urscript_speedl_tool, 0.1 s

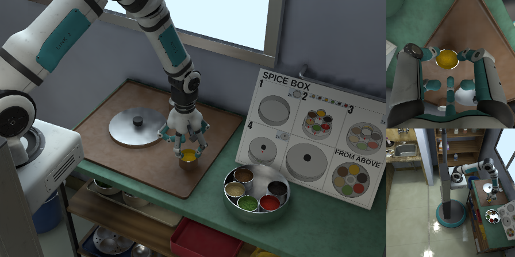R -21 1022 1110, 0 100 0, -77 0 64, 56, tips 0 -47 147, 33 -11 146, 16 22 108, -20 28 147, -26 -8 108. Base. Camera 1101, 0 65 76, 100 0 0

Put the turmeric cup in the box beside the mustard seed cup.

speedl(in_tool([0.000, 0.000, 0.000, 0.00, 0.00, 0.00]), a=5)
rq_move(164)
set_thumb([0.000, 0.000, 0.000])
set_index([0.000, 0.000, 0.000])
set_middle([0.000, 0.000, 0.000])
set_ring([0.000, 0.000, 0.000])
set_little([0.000, 0.000, 0.000])
set_base([0.000, 0.000, 0.00])
